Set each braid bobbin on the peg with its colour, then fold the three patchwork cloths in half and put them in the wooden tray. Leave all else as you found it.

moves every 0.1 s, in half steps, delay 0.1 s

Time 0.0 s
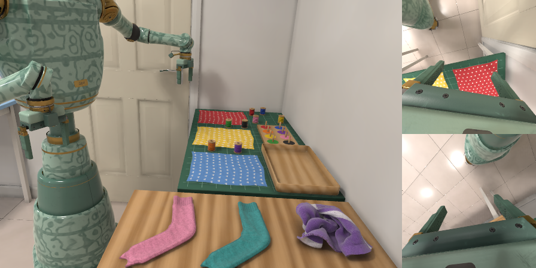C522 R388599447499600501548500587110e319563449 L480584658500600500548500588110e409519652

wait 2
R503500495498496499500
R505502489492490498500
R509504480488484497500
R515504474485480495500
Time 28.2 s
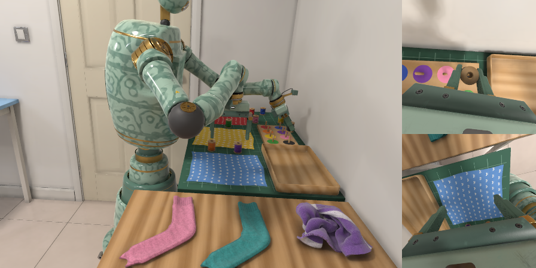C522 R528597480500600500400500505110e492561420 L611614558556582488478500402033e529579617

hold
hold
hold
hold
L498504500
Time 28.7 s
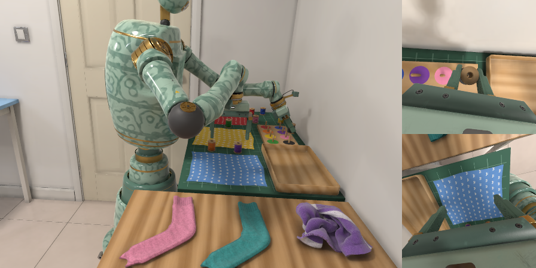C522 R528597480500600500400500505110e492561420 L611615558556582487478500402033e529578615

L498508498
L498510498
L498510498
L498510500
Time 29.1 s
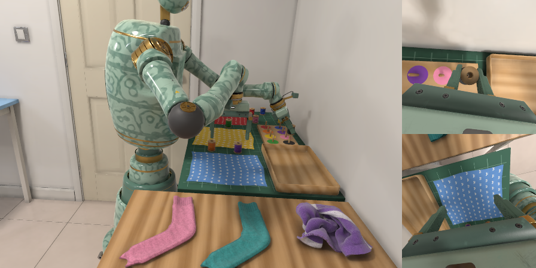C522 R528597480500600500400500505110e492561420 L611616557556582487478500402033e529579615

L498510500
L500510500
L500512500
L498510500
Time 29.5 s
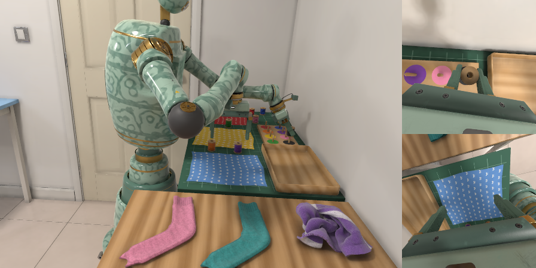C522 R528597480500600500400500505110e492561420 L611619557556582487478500402033e528580615

L498510500
L498510500
L498512500
L500512500
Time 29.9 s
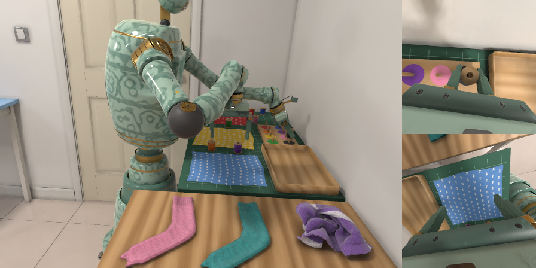C522 R528597480500600500400500505110e492561420 L611621557556582487478500402033e528580615

L500512500
L498510500
L498510500
L500510500
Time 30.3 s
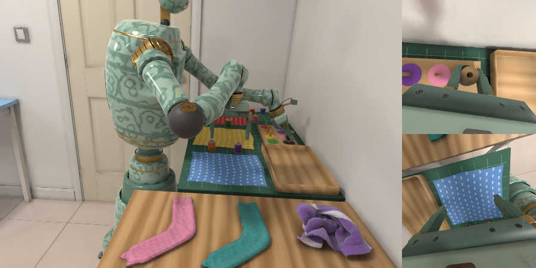C522 R528597480500600500400500505110e492561420 L611624557556582487478500402033e527581614

L500510500
L500510500
L500508502
hold
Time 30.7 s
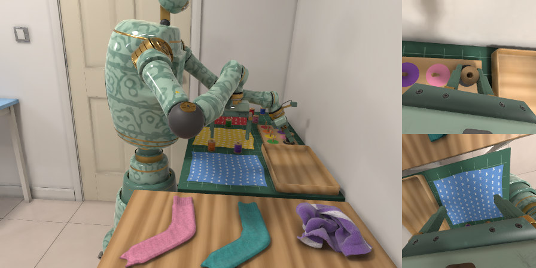C522 R528597480500600500400500505110e492561420 L611627557556582487478500402033e527581614

hold
hold
L498498500500500500512
hold
hold
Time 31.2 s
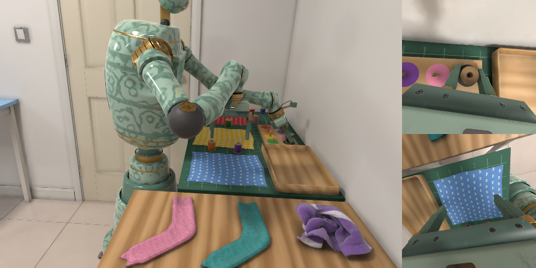C522 R528597480500600500400500505110e492561420 L611627557556582487478500402045e527581614

hold
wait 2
L496488502
L494474502
L488458503
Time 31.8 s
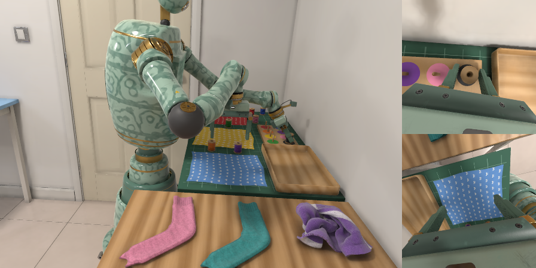C522 R528597480500600500400500505110e492561420 L610625557556582487478500402045e527581614

L484444505
L479440519500498500500e497500522
L478446535500494500500
L477468559500488500500
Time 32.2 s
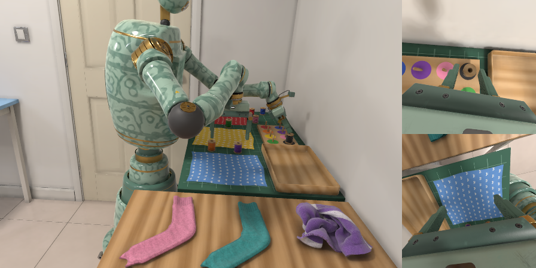C522 R528597480500600500400500505110e492561420 L607614560556582488479500402045e527581618

L478488581500484500511
L475500593500480502500
L477502595500480502500
L477502595500480500500
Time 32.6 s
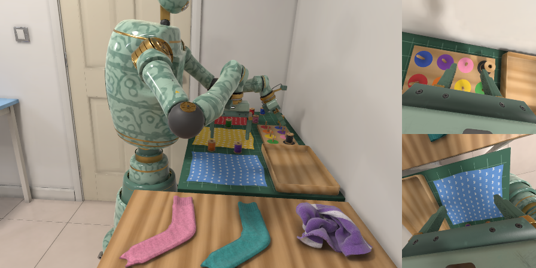C522 R528597480500600500400500505110e492561420 L602611577557582494491499400056e522582629

L477502595502480500500
L475502595502480500500e463502554
L477500591500482500500e461500552
L477500591500482500500
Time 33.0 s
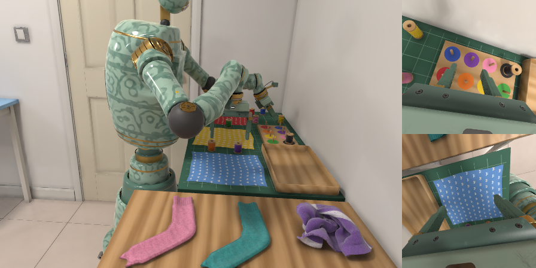C522 R528597480500600500400500505110e492561420 L598612596558582503505500400056e515583642

L477500593500480502500
L475504593500482502500
L475506593502484500500
L477510591502490500500
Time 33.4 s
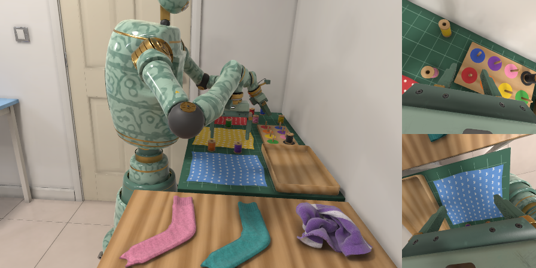C522 R528597480500600500400500505110e492561420 L593612616556582510518499402056e507580653

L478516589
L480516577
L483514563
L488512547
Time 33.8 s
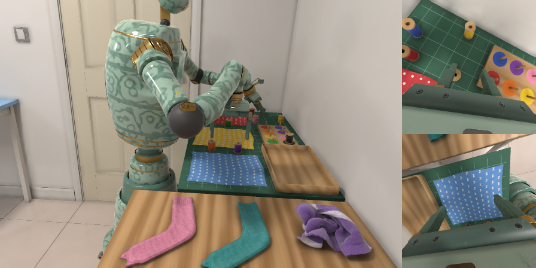C522 R528597480500600500400500505110e492561420 L589615633556582512521500402056e497575664

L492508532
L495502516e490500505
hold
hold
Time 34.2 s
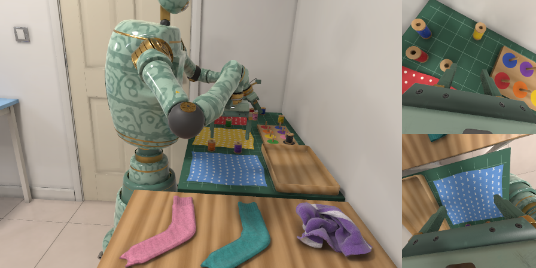C522 R528597480500600500400500505110e492561420 L587617639556582512521500402056e493572668

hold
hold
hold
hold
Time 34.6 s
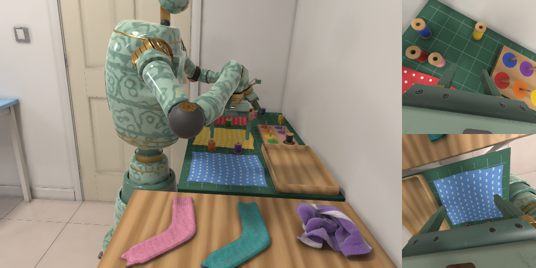C522 R528597480500600500400500505110e492561420 L587617639556582512521500402056e493572668

L500500504500496500500
L502500508500490500500
L501498514500484500500
L501498520500480500500
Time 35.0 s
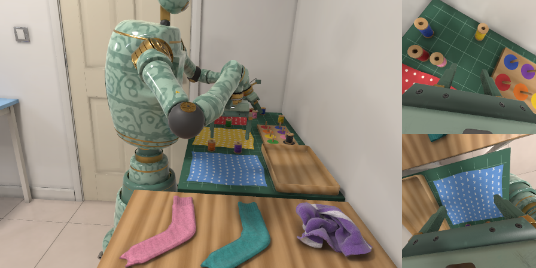C522 R528597480500600500400500505110e492561420 L587617640555582515525500403056e493573668

L501498526500474500500
L501500528500470500500
L501500530500466498500
L501498530500466498500
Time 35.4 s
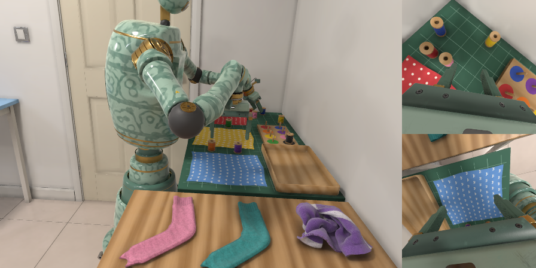C522 R528597480500600500400500505110e492561420 L587617646551582525544500410056e495574666

L501498530500468500500
L501498530500466500500
L501500530500466500500
L499498530500468500500
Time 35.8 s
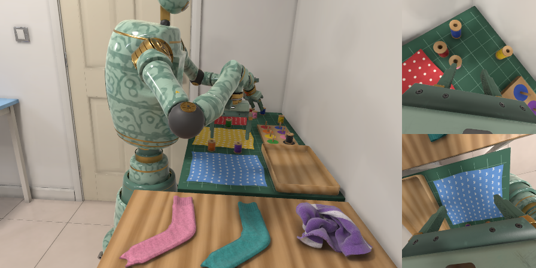C522 R528597480500600500400500505110e492561420 L588617652544582536564499423056e497576663

L499498530500468500500
L499498530502468500500
L499500528502466500500
L501498528500468500500
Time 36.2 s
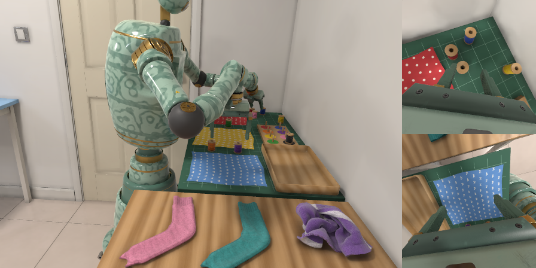C522 R528597480500600500400500505110e492561420 L588617658534582546580500441056e501578660

L499498524500472500500
L499498522500474500500
L499500516500482500500
L500500510500488500500
